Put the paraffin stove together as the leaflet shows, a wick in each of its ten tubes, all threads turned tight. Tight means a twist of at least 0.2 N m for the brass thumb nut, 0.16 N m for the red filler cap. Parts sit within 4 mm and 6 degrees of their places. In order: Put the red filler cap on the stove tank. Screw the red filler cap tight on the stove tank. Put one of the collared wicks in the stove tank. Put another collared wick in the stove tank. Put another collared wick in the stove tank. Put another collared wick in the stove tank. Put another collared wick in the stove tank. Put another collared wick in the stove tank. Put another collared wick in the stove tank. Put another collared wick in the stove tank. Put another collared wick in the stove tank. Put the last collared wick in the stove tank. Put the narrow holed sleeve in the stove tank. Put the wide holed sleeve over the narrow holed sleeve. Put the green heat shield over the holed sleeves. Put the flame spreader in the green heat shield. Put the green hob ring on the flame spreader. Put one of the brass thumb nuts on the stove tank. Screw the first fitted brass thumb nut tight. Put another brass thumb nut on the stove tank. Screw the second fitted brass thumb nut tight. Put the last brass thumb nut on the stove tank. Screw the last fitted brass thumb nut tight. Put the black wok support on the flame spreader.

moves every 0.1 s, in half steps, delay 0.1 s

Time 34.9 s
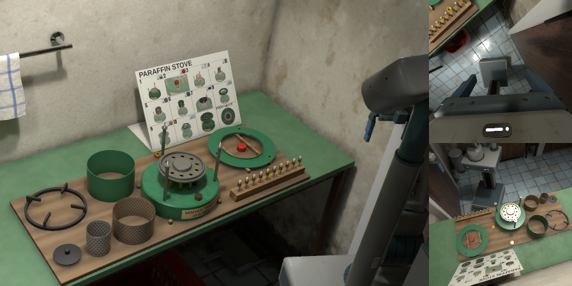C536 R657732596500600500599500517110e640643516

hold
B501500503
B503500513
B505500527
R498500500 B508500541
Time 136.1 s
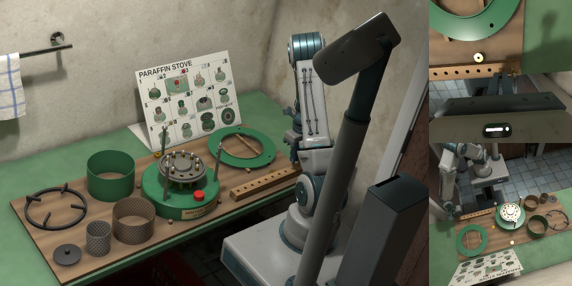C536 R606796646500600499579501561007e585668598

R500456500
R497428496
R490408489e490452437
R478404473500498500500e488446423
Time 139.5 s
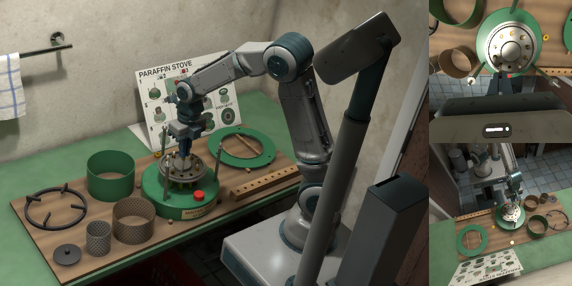C536 R509762591499600500573501569007e563649547

R500516502496500499500
R500522502
R500524500
R502532500
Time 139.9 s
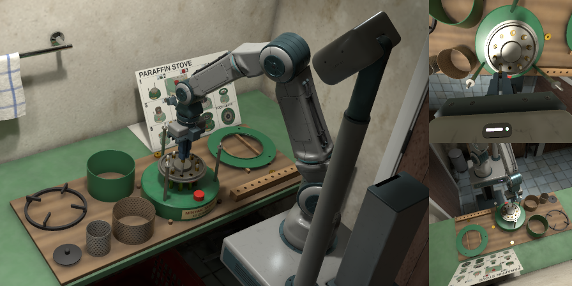C536 R508764591500600498573502569007e561650548

R500538500
R500544500
R500544500
R502536500
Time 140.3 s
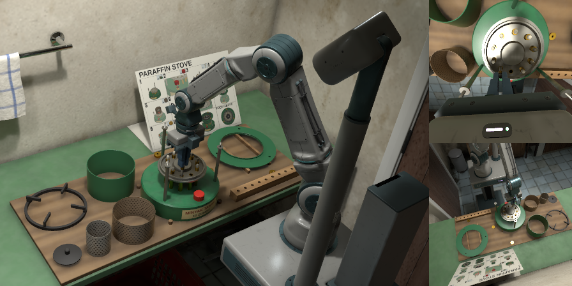C536 R508772591500600498573502569007e557653551

R500524500
R500512500
hold
hold
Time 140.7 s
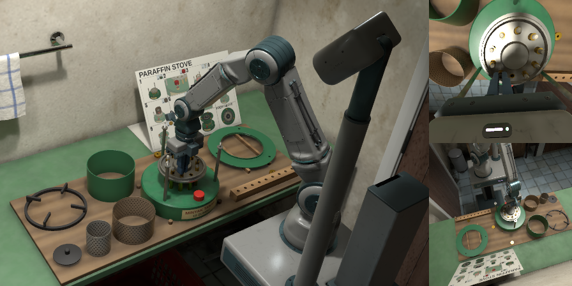C536 R508778591500600498573502569007e553655552

R500500500500500500512
hold
hold
hold
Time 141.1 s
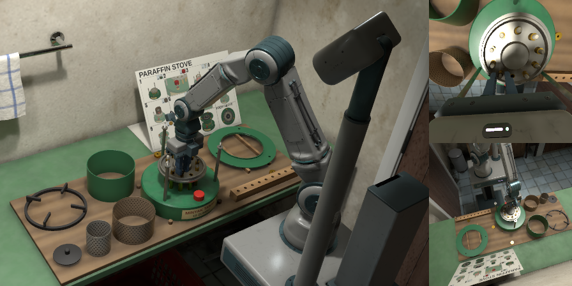C536 R508778591500600498573502569019e553655552

R502494500
R502474502
R507450509
R525438531500502500500
R546440552
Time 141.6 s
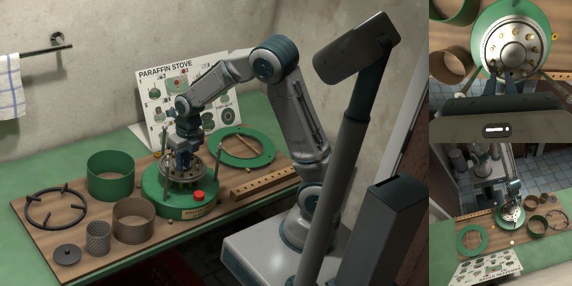C536 R509773592500600498573502569019e556653551

R563456569500502500500
R572474578500502500500
R577492579500502500500
R579500579502504500500
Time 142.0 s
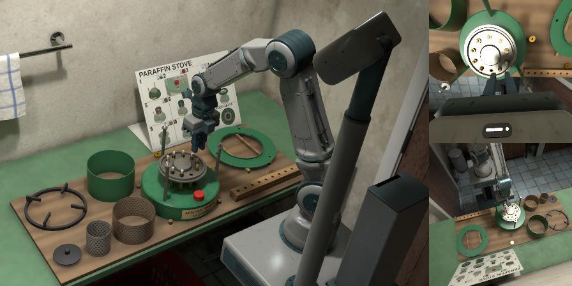C536 R521763605500600498574502568019e565649554

R582506575
R585510570
R587516566500502500500e507510535
R588520564500504498500
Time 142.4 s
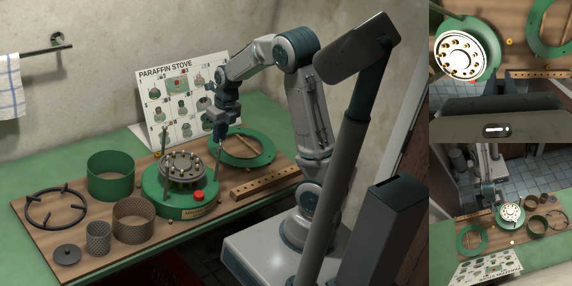C536 R538764620499600499575501566019e569650561

R592522559
R595522554502502500500
R597524550502502500500
R596528546
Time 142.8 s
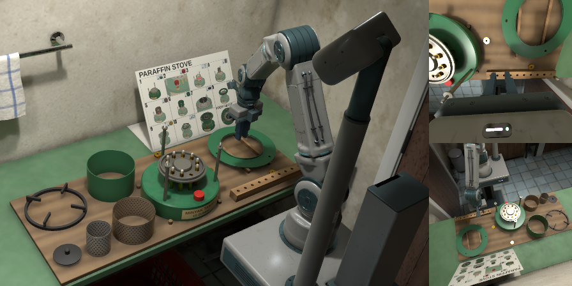C536 R557769633500600499576501565019e572652569

R597530542500504500500
R601532537
R602534533
R599536530500502498500
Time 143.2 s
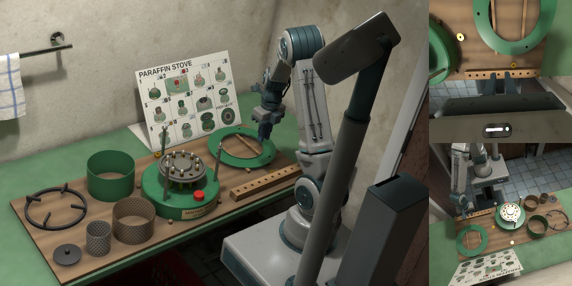C536 R577775642499600499577501563019e577655579

R599538528502504498500
R599540524
R598544520500502500500
R590550517500502500500e538534549
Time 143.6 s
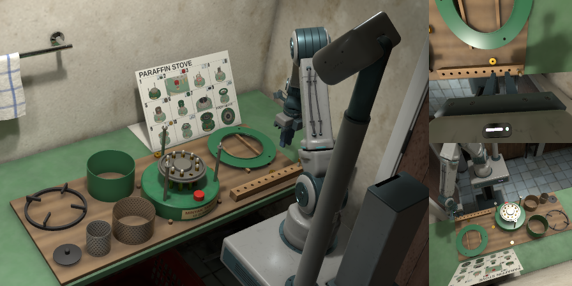C536 R598783648500600499579501562019e585660589

R564552511
R535550505
R512534502
R502520502
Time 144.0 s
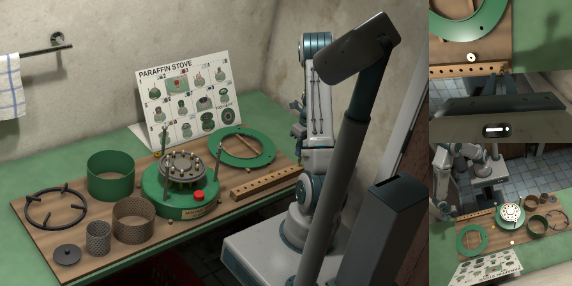C536 R612793650499600499579501561019e592667598

R500508500
hold
hold
hold
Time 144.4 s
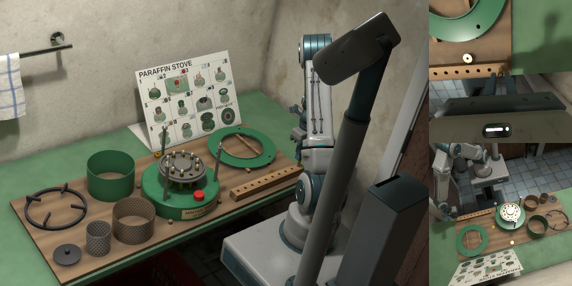C536 R612796650500600499579501561019e592669600

hold
R500500500500500500489
hold
hold
hold
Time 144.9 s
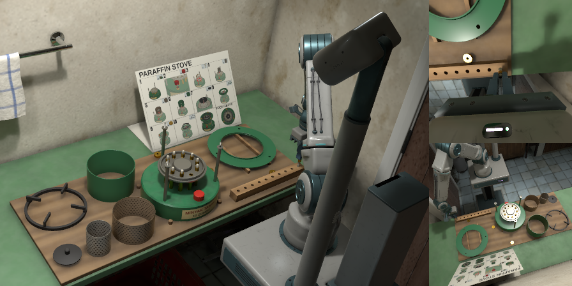C536 R612796650500600499579501561007e592669600

R500486500500502500497
R500458500
R495428497
R490406487
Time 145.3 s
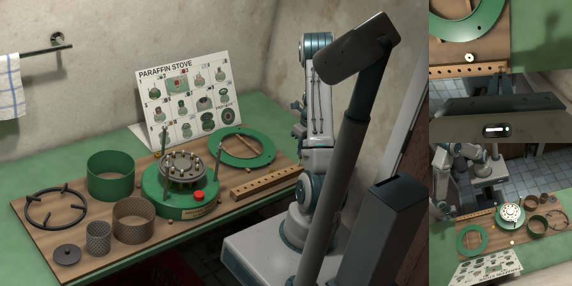C536 R612791651500600499580501560007e592667598

R478404473
R461414453
R446430437
R437442429
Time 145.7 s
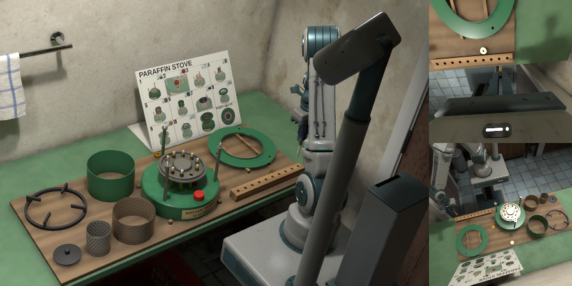C536 R606772643500600500580500561007e590655583

R432452425
R428458426
R424464426
R421468429
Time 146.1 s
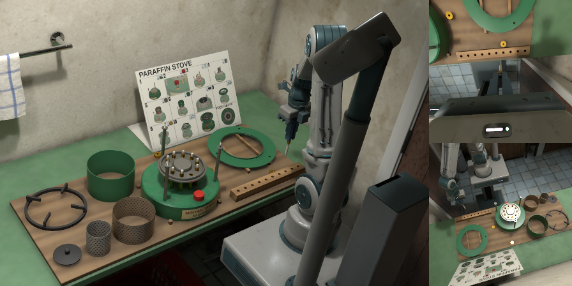C536 R592762628500600500580500561007e589646564

R415472432
R412474436
R408478441500500502500
R407482445
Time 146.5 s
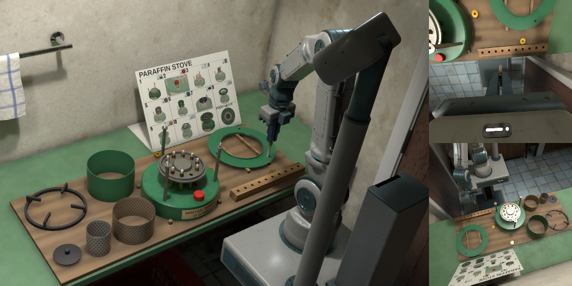C536 R574756614500600500580500561007e592642549

R403484450
R398486453
R394488457
R395492463
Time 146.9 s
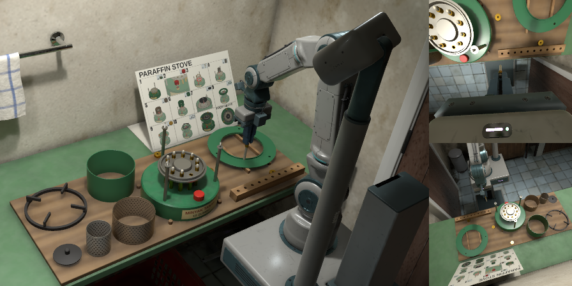C536 R554753603500600500580500560007e592641544

R394496467
R393498472
R391504476
R392514480
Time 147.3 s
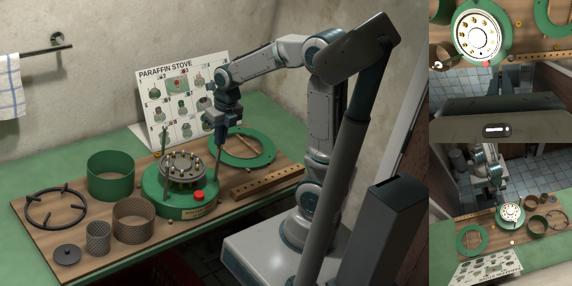C536 R532752597500600500580500560007e584643546

R410528483
R446544490
R477544495
R496530501e476508504
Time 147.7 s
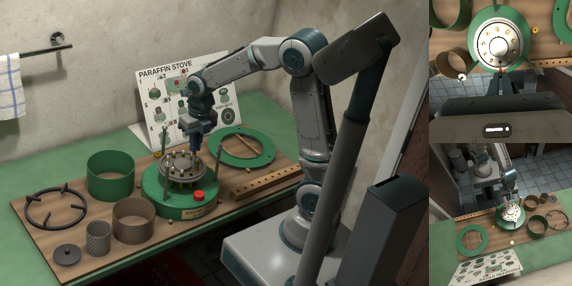C536 R516759594500600499580500560007e572646550

R500514500
R500506500
hold
hold
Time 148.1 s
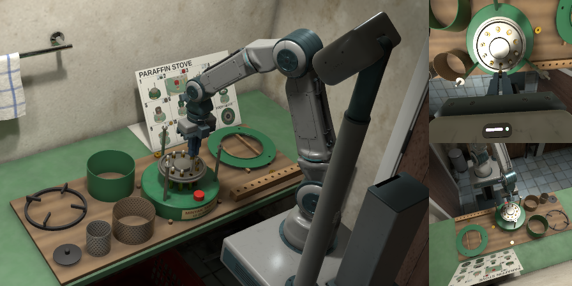C536 R515762594500600500580501560007e569647551

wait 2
R502508502
R502516502
R502522502
R500524500
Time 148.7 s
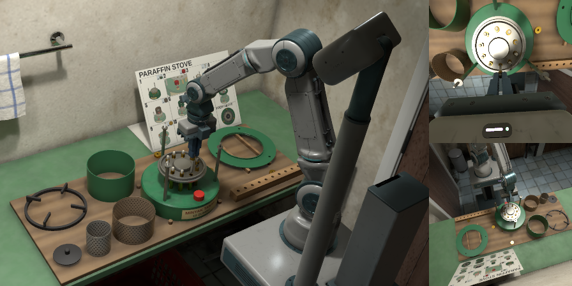C536 R516763594500600499580501561007e568648552

R502530500
R500538500
R500544500
R500544500
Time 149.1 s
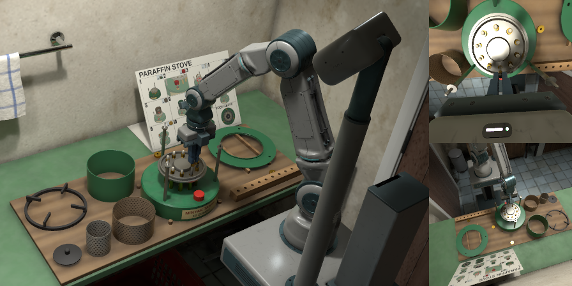C536 R516770594500600499580500561007e564650554

R500536500
R500524500
R500512500
hold
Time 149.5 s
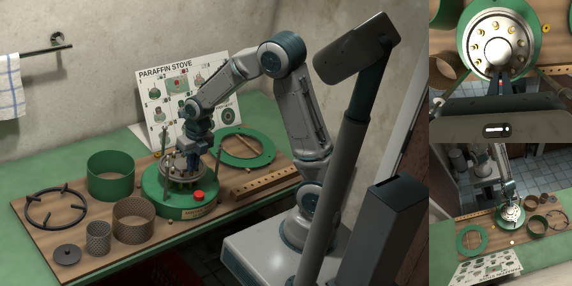C536 R516777594500600499580501560007e560652557

hold
R500502500500500500512
hold
hold
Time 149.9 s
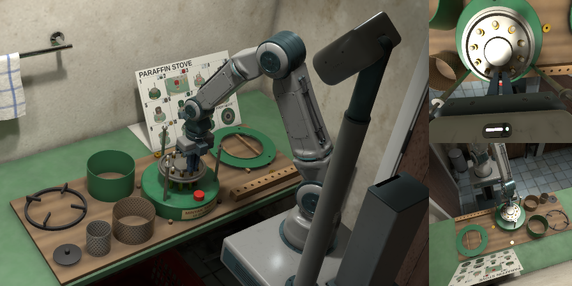C536 R516778594500600499580501560018e560653557

hold
R500486498
R499462496500502500500
R491444477500508500500
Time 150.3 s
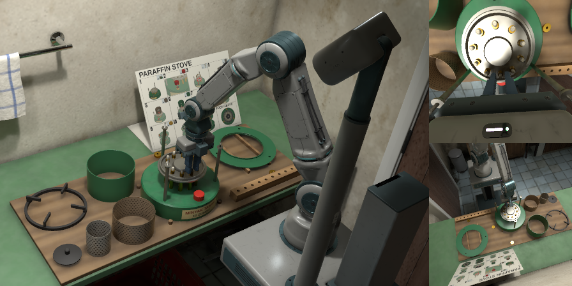C536 R516777594500600499580501560019e560652556

R480442446500514500500
R465454418500518500500
R455470406500518500500
R449482404500520500500
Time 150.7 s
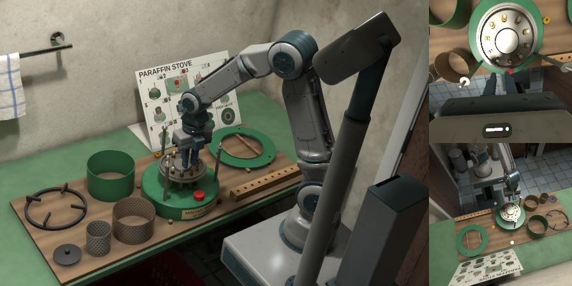C536 R512766584500600500585501553019e566648548

R444492407498520500500
R436500411498520500500
R431506417500518500500
R424512422500518500540
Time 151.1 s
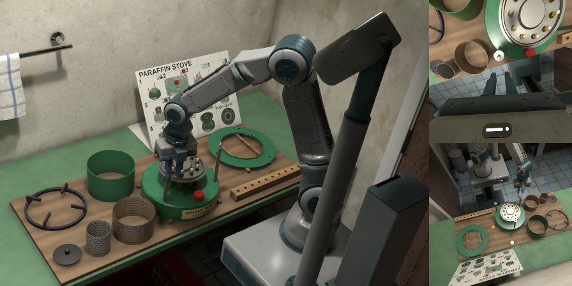C536 R500764565500600500591501541019e563648541

R419516429500520500540
R412520438498520500540
R409524445498518500540
R406530453500518502536
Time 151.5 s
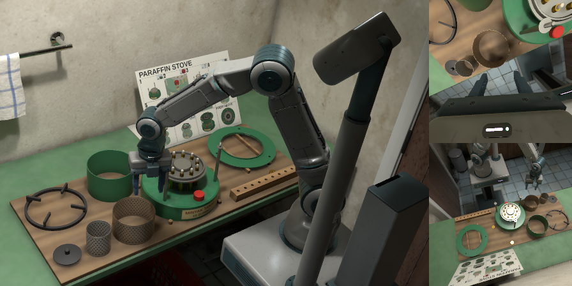C536 R483767550500600500596500527059e551654536

R405536460500520502500
R406544466500520502500
R411554471500518502500
R430562478500516502500
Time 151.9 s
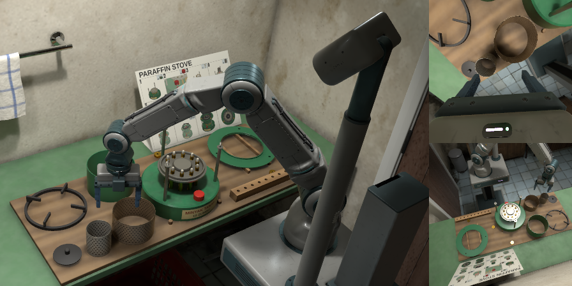C536 R464774541500600500599500514095e535666531

R458564488500512502500
R483550496498508502500
R496530501
R500514502500500500500
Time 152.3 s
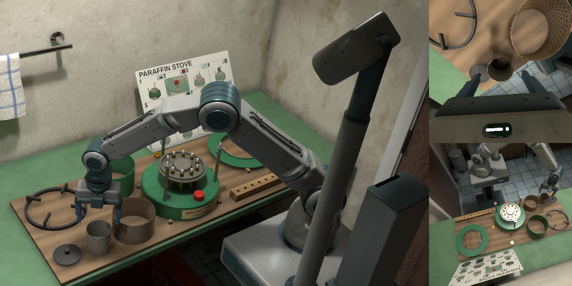C536 R454787537500600500600500504095e525677529

hold
hold
hold
hold
hold
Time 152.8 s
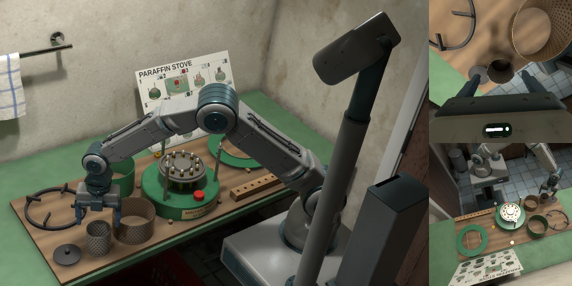C536 R454789537500600500600500504095e524678529

R502516500
R502530502
R502540500
R500538500
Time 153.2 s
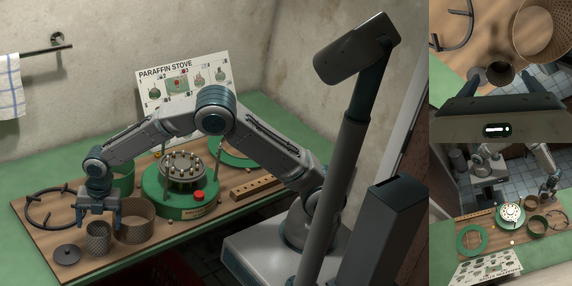C536 R454793538500600500600500504095e523680530

R502528500
R500518500
R500508500
hold
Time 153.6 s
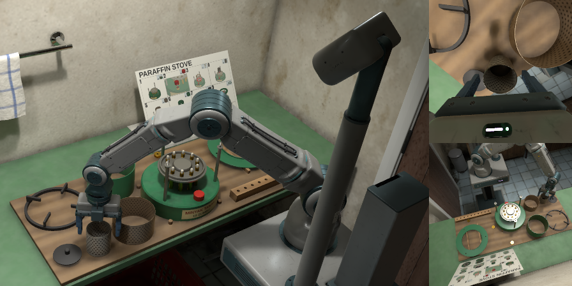C536 R454798537500600500600500504095e521683530

hold
R500500500500500502472
hold
R502500500500500500500
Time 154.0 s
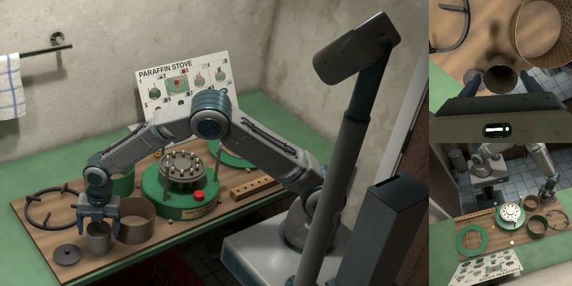C536 R454798537499600500600501504074e521683530

R502500500
R502496500
R500474500500500500494
R500448502
R503418508
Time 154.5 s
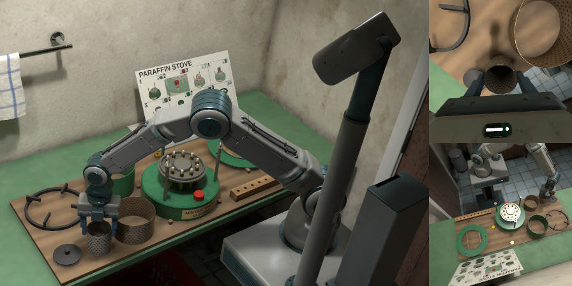C536 R454797537500600500600500504071e522682530

R508402513
R511396523
R517400534
R523406545
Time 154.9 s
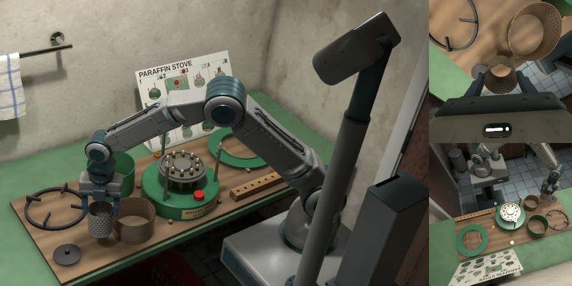C536 R455778540499600500600501504071e529672531

R529412556
R534422564
R539432571
R544442576
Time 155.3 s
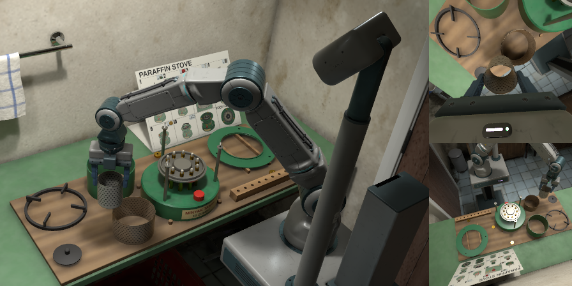C536 R461759551499600500600501504071e539663535

R551448581
R555458583
R559466584
R565476583500500498500
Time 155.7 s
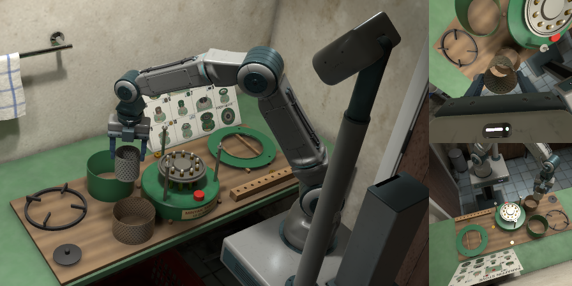C536 R471749567499600500600501505071e548656541

R571482580
R574488578
R576494576
R578502573
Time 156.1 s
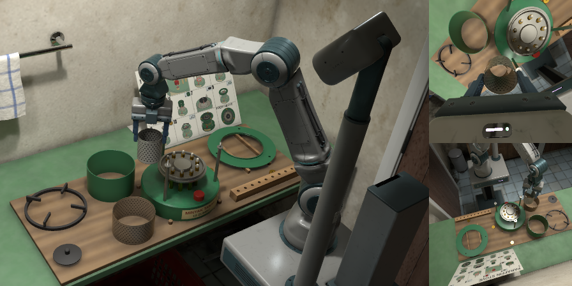C536 R485745584499600499600501505071e557652546

R579512571
R581522565
R575534557
R552546539
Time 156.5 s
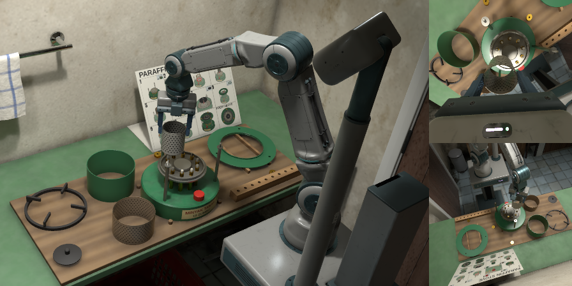C536 R501747599499600499600501505071e563649550

R525552518
R507540505
R500522500
hold
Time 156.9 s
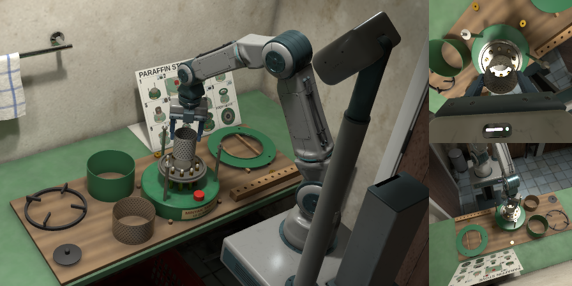C536 R508756604500600499600500505071e563651554

R500502500
hold
hold
R500500500
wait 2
R500510500
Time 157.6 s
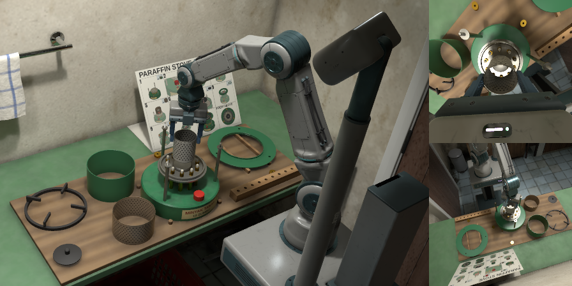C536 R508758604500600500600500505071e562651554

R500522500e484508500
R500532500
R498532498
R500526500
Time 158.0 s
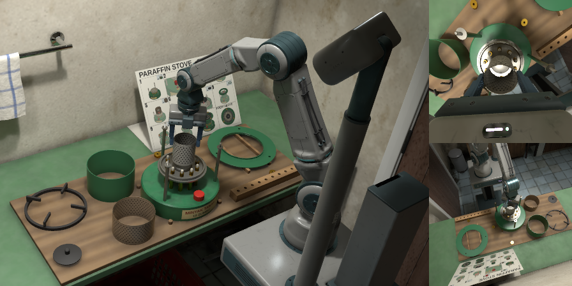C536 R508762604500600499600500505071e560652554

R500520500
R502516500
R502514500
R500508502
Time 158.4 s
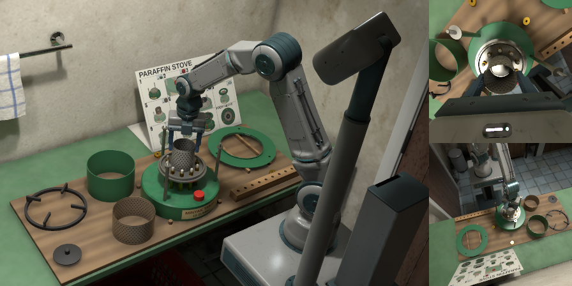C536 R508767604500600499600500505071e557654556

hold
hold
R500504500500500500512
hold
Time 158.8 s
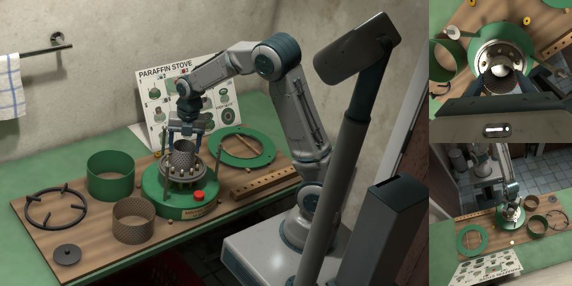C536 R508767604499600500600501504071e557654556

hold
hold
R500484500
R500456500
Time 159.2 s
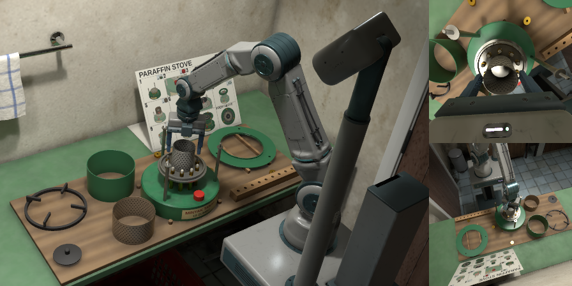C536 R508768604499600500600501504083e557654556

R493428493
R478414477
R455426458
R434454437
